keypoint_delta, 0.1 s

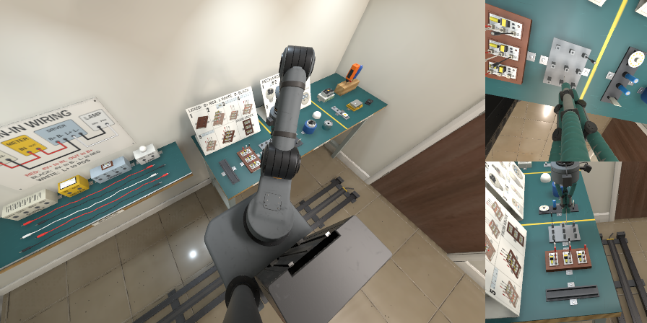R 184 759 636, 0 100 0, -4 0 100, 4. Camera 890, 0 85 53, 100 0 0

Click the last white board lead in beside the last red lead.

R466501461500500502500500493
